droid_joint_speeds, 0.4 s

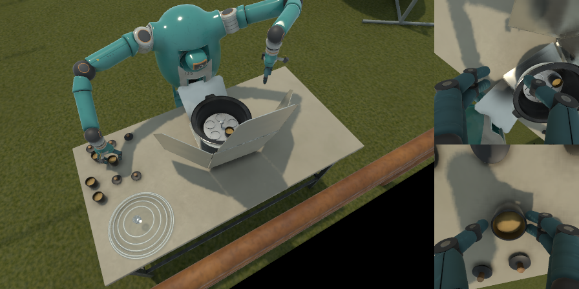R joints 68 85 -90 71 -71 55 -86, 434 -573 38, 1 1 -100, -15 -99 -1, 58, tips 0 -38 146, 12 37 147, -12 37 147. L joints 113 93 -85 118 -69 90 13, 386 312 332, 0 0 -100, 82 -58 0, 51, tips 0 35 146, 12 -33 147, -12 -34 147. Torso joints 468. Base. Camera 1190 -216 1185, -50 16 -85, 31 95 0

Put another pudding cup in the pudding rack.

[-0.02, -0.02, 0.00, -0.03, 0.00, -0.02, -0.01, 0.65, 0.000, 0.014, 0.000, 0.000, -0.014, 0.000, 0.000, -0.013, 0.000, 0.00, 0.00, 0.00, 0.00, 0.00, 0.00, 0.00, 0.59, 0.000, 0.000, 0.000, 0.000, 0.000, 0.000, 0.000, 0.000, 0.000, 0.000, 0.000, 0.000, 0.000]
